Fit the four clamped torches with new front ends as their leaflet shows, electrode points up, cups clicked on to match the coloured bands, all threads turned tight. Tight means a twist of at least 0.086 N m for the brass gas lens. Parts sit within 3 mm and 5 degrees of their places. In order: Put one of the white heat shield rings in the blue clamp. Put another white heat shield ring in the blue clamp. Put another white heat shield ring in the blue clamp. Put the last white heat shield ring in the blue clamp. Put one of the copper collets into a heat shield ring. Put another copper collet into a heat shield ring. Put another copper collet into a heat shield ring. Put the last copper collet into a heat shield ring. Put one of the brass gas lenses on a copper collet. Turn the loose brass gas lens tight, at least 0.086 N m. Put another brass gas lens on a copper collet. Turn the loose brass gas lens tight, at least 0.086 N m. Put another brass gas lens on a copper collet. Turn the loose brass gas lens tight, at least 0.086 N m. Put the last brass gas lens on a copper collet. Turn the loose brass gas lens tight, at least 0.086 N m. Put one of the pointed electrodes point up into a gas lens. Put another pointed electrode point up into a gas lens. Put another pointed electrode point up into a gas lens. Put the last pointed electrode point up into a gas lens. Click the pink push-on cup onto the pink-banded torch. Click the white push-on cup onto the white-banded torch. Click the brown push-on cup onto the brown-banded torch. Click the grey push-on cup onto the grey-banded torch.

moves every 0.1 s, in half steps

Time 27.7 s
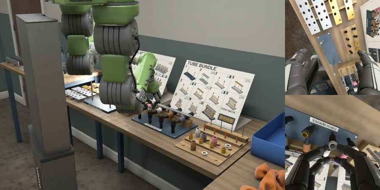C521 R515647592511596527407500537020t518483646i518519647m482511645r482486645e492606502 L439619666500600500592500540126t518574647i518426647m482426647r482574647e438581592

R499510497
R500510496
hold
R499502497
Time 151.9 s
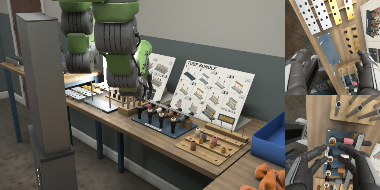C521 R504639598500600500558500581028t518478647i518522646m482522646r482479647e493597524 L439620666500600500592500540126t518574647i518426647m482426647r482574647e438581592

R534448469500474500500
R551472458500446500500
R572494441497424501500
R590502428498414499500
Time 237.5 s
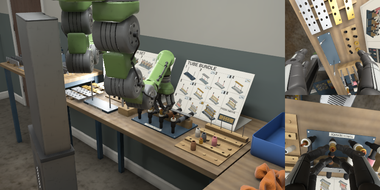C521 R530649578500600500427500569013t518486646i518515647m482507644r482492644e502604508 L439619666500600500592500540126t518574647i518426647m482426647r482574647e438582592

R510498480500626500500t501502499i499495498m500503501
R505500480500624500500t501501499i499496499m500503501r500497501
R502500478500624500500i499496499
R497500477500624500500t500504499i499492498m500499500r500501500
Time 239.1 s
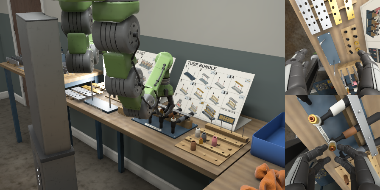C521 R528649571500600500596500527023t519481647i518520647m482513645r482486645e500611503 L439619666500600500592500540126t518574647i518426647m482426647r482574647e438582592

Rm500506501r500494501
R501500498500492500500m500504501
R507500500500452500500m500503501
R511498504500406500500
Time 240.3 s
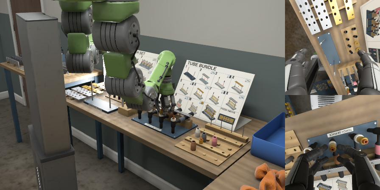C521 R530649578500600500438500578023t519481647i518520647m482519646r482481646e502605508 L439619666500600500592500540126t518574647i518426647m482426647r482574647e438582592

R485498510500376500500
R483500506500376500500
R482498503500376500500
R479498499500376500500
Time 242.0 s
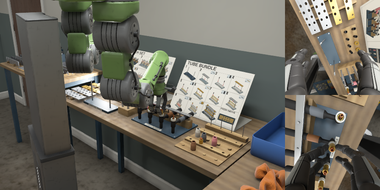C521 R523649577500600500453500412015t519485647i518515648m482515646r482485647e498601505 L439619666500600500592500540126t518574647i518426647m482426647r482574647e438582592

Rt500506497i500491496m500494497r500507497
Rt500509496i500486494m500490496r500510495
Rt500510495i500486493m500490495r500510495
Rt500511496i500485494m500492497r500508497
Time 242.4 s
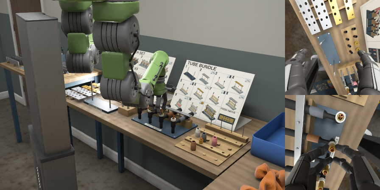C521 R523649577500600500453500412013t519485647i518514647m482507643r482494643e498601505 L439619666500600500592500540126t518574647i518426647m482426647r482574647e438582592

Rm500495498
R500498500500508500500
R502498504500548500500
R509498508500594500500
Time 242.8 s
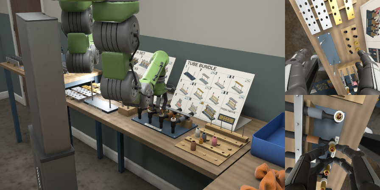C521 R523649578500600500442500418012t519486647i518514647m482507643r482494643e498601506 L439619666500600500592500540126t518574647i518426647m482426647r482574647e438582592

R514498508500618500500
R518498506500624500500
R518498501501624498500
R518498497501624498500
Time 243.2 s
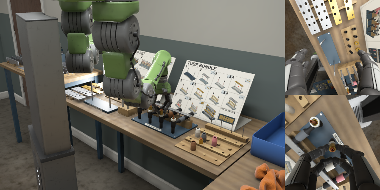C521 R526649579500600500401500490012t519486647i518514647m482507643r482494643e500603508 L439620666500600500592500540126t518574647i518426647m482426647r482574647e438582592

R517498494500624500500
R518498490502626501500
R515498486502624501500t500509497i500487495m500497499r500503499
R513498482500624500500t500506498i500491497m500501501r500499501
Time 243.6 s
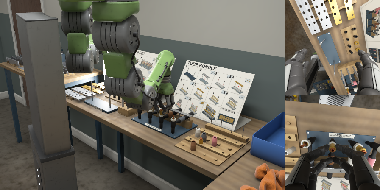C521 R529649578499600500429499570012t518486647i518514647m482507643r482494643e502605508 L439619666500600500592500540126t518574647i518426647m482426647r482574647e438582592

R512498484498624499500i500490496m500499500r500501500
R510498483500626500500t500507497i500488495m500498499r500502499
R503500479500626500500i500486494m500496498r500503498
R499498478501624498500t501509496i500485494m500495498r500504498
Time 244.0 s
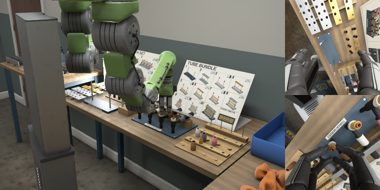C521 R531649575500600500509500600013t518486647i518514647m482507644r482494644e502607506 L439620666500600500592500540126t518574647i518426647m482426647r482574647e438582592

R493498477500624500500t501510496i499485494m500495498r500505498
R488498481500616500500t501508497i500488496m500496498r500504498
R487498490500576500500t500503499i500497499m500499500r500501500
R490498497500530500500t500499500i500501500m500501500r500499500
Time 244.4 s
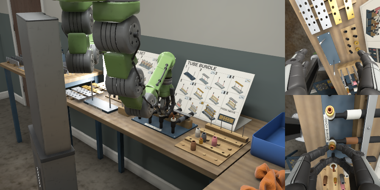C521 R530649571500600500572500569012t518486647i518514647m482507644r482494643e501610504 L439619665500600500592500540126t518574647i518426647m482426647r482574647e438582592

Rt500498500i500502500m500502500r500498500
Rt500498500i500501500m500502500r500498500
R499498497500500500500t500497500i500502500m500503500r500497500
Rt500496500i500504500m500506501r500494501
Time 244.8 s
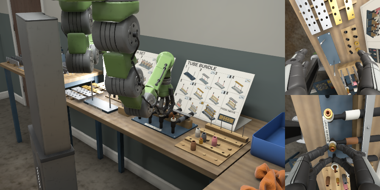C521 R529649572500600500576500565018t517483647i518517647m482509644r482492644e501610504 L439620666500600500592500540126t518574647i518426647m482426647r482574647e438582592

Rt501497500i500503500m500507502r500492502
Rm500507502r500492502
Rm500505502r500494502
R500500500500492500500i500500499m500504501r500496501
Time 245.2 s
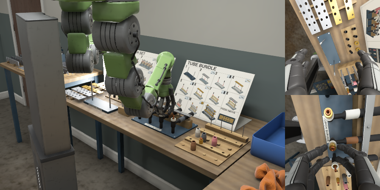C521 R529649571500600500576500565024t518480647i518520647m482517646r482483646e501610504 L439619666500600500592500540126t518574647i518426647m482426647r482574647e438582592

R504500505500452500500
R507498509500414500500
R506498506500430500500
R502498501500470500500
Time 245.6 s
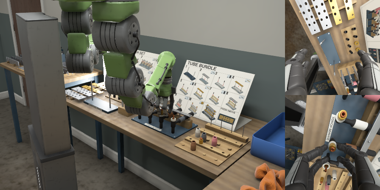C521 R531649573500600500543500590023t518480647i518520646m482519647r482481646e501609505 L439620666500600500592500540126t518574647i518426647m482426647r482574647e438582592

hold
hold
Rt500504500i500498500m500497500r500502500
Rt500506500i500496500m500495500r500504500
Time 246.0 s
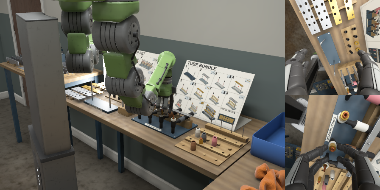C521 R530649573500600500541500591021t518482647i518519646m482518647r482482646e501609505 L439619666500600500592500540126t518574647i518426647m482426647r482574647e438582592

Rt500506500i500496500r500504500
Rt500506500i500496500m500495500r500504500
Rt500501499i500499500m500495500r500504500
Ri500501500m500495500r500504500
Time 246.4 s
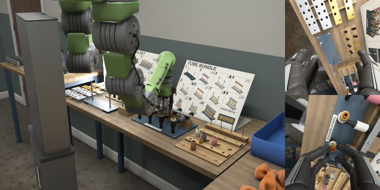C521 R530649573500600500541500591016t518485647i518517647m482512647r482487646e501609505 L439619666500600500592500540126t518574647i518426647m482426647r482574647e438582592

Rm500495500r500505500
Rm500495500r500505500
Rm500495500r500505500
Rm500495500r500505500
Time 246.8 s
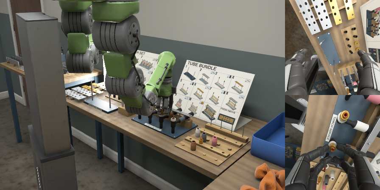C521 R530649573500600500541500591017t518485647i518518647m482507647r482492647e501609505 L439619666500600500592500540126t518574647i518426647m482426647r482574647e438582592

Ri500499500m500499500r500501500
Rt500515493i500478491m500480488r500520489
Rt500529484i500460476m500463471r500537472
Rt500536475i500452462m500454457r500546458
Rt500535476i500453463m500456459r500545460
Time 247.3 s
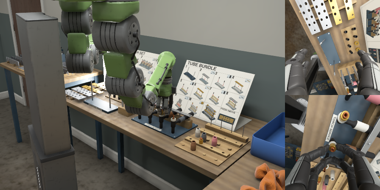C521 R530649573500600500541500591011t519488645i518514645m482504645r482495645e501609505 L439620666500600500592500540126t518574647i518426647m482426647r482574647e438582592

Ri500453464m500456460
Rt500534477r500544461
hold
hold
R501496491502542501500
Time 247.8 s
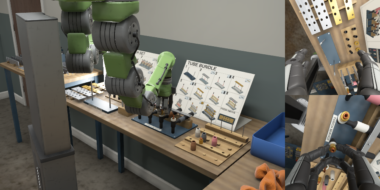C521 R530649573500600500541500591010t519488645i518514645m482504645r482495645e501609505 L439619666500600500592500540126t518574647i518426647m482426647r482574647e438582592

R495496485502584501500
R490496485500606500500
R488496488500600500500t500527484i500462475m500464472r500536473
R492496493500564500500t501510496i500485494m500486493r500514493
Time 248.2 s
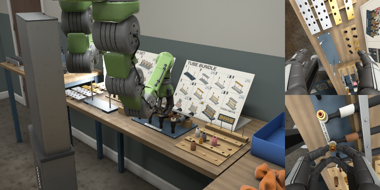C521 R528649571500600500590500543010t517488645i518514645m482504645r482495645e500611503 L439619666500600500592500540126t518574647i518426647m482426647r482574647e438582592

R498496496500528500500t501500500i500500501m500500501r500500501
Rt501499500i500501500m500501500r500499500
R500498496t501499499i500502499m500501499r500499499
Rt501499499i500502499m500501499r500499499
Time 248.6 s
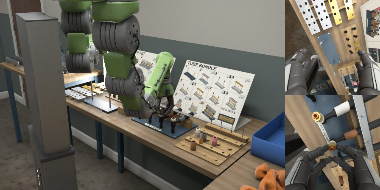C521 R528649571500600500592500538016t518484646i518516646m482507646r482492645e500611503 L439619666500600500592500540126t518574647i518426647m482426647r482574647e438582592

Rt501496500i500506500m500506500r500494500
Rt501492501i500507501m500514501r500488501
Rt500492501i500505501r500488501
Rt500496501i500501501m500510501r500491501
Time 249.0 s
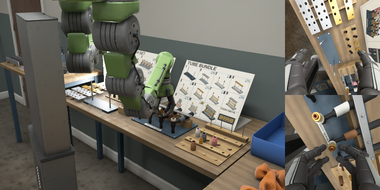C521 R528649571500600500592500538030t519476646i518522646m482519646r482481646e500611503 L439620666500600500592500540126t518574647i518426647m482426647r482574647e438582592

Rt500501500
Rt500502500
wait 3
R499496497
R499478497
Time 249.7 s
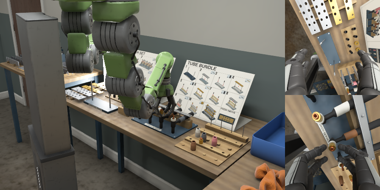C521 R528648571500600500592500538028t519478646i518522647m482521647r482479647e500611503 L439620666500600500592500540126t518574647i518426647m482426647r482574647e438582592

R499456497t500498500i500503500m500503500r500497500
R506438494
R514434488498496499500t500498500
R528448480495476497500
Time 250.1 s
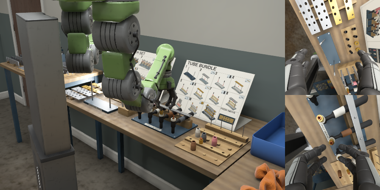C521 R530638570500600500592500539032t519476647i518524647m482524647r482476647e501603504 L439620666500600500592500540126t518574647i518426647m482426647r482574647e438582592

R543466474490454494500
R557486471486434489500
R565496469486422485500
R570504465485416482500
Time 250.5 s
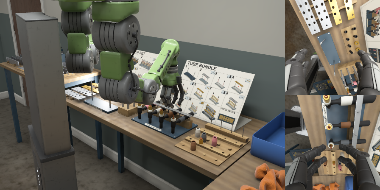C521 R539634565506600493573500568033t519476647i518525647m482524647r482476647e503596503 L439619666500600500592500540126t518574647i518426647m482426647r482574647e438582592

R575504461487414478500
R574504458492414479500
R570506456495412476500
R565506457498412476500
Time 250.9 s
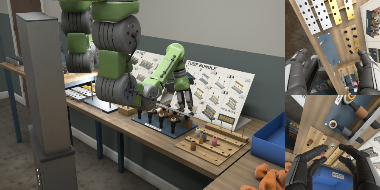C521 R557635557527596497513499599033t519476647i518525647m482524647r482476647e502601496 L439619666500600500592500540126t518574647i518426647m482426647r482574647e438582592

R559504463501414475500
R546506469505414475500
R533508475509418477500
R535518472508434482500
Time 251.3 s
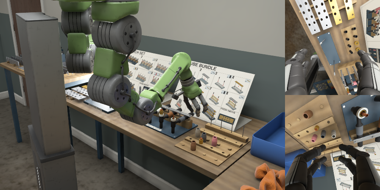C521 R567637551537591520453499589033t519476647i518525647m482524647r482476647e498608483 L439619666500600500592500540126t518574647i518426647m482426647r482574647e438582593

R543530467507454488500
R540550468504476493500
R531562474
R518560485
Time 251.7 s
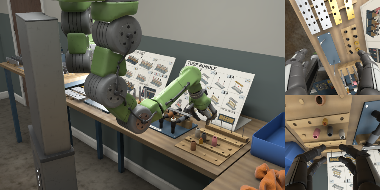C521 R575646546536588531435500576033t519476647i518525647m482524647r482476647e496611477 L439619666500600500592500540126t518574647i518426647m482426647r482574647e438582593

R507546492
R500528496500500500500
R498514496
hold
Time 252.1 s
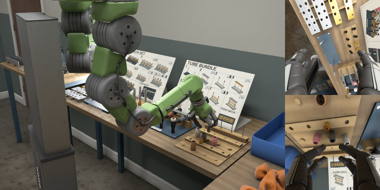C521 R576653545536588531435500576033t519476647i518525647m482524647r482476647e496613476 L439620666500600500592500540126t518574647i518426647m482426647r482574647e438582593

R499500497
hold
hold
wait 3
R498514499e502518501
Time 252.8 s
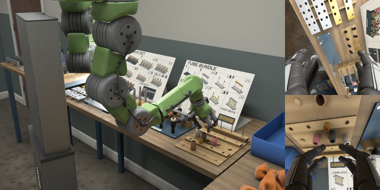C521 R576653545537588531435500576033t519476647i518525647m482524647r482476647e496613476 L439619666500600500592500540126t518574647i518426647m482426647r482574647e438582593

R500530500e500518500
R500536500
R501530498
R499530497
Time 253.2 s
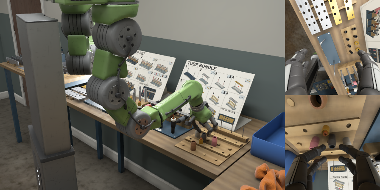C521 R576660546536588531435500576033t519476647i518525647m482524647r482476647e496615476 L439619666500600500592500540126t518574647i518426647m482426647r482574647e438582593

R499522497
R499512497
hold
hold
Rt500503500i500497500m500497500r500503500
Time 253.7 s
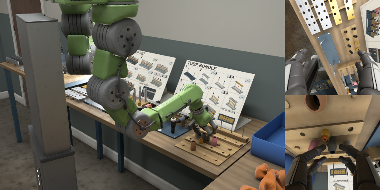C521 R576663546536588531435500576033t519476647i518525647m482524647r482476647e495616476 L439619666500600500592500540126t518574647i518426647m482426647r482574647e438582593

Rt500508500i500491500m500491500r500508500
Rt500512500i500487500m500488500r500512500
Rt500502499i500496499m500496499r500504499
Rt500504498i500492496m500493497r500507497
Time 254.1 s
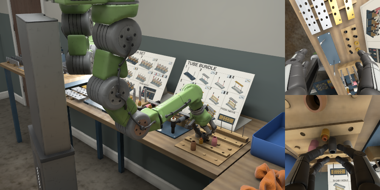C521 R576663546536588531435500576021t519481647i518519647m482515646r482485646e495616476 L439619666500600500592500540126t518574647i518426647m482426647r482574647e438582593

Rt500508496i500487494m500491495r500510495
Rm500491496
Rt500510497i500488496m500493498r500507498
hold
hold
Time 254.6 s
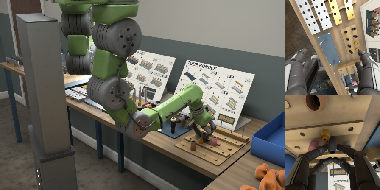C521 R576663546536588531435500576019t519483646i518517646m482507643r482493643e495616476 L439619666500600500592500540126t518574647i518426647m482426647r482574647e438582593

Ri500487496
R498496499
R498478499
R499460497
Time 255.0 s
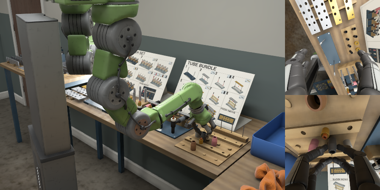C521 R576660546537588531435500576019t519483646i518517646m482507643r482493643e495616476 L439619666500600500592500540126t518574647i518426647m482426647r482574647e438582593

R499446497
R500444496
R514440497500496500500
R529448494500492500500
